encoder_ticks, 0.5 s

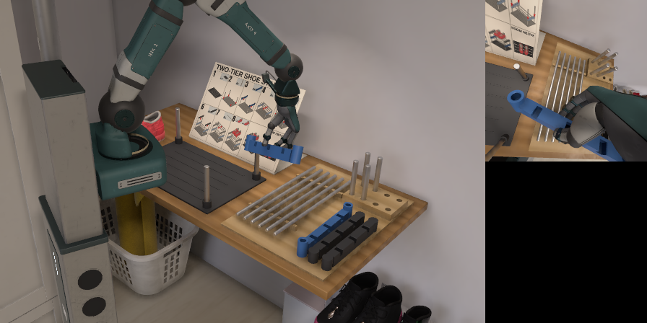R joints 12 22 113 45 -1, 461 -67 221, -60 11 -80, 78 -14 -61, 20, tips 15 30 124, 24 64 125, 7 66 125. Torso joints 698. Base. Camera -290 -1240 929, 43 76 -48, 88 -48 2
2179,2303,3329,2562,2035,20,15,30,124,24,64,125,7,66,125,698,0,0,2048

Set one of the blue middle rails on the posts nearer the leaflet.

2140,2205,3463,2450,2399,6,17,51,117,22,53,122,6,57,121,698,0,0,2048
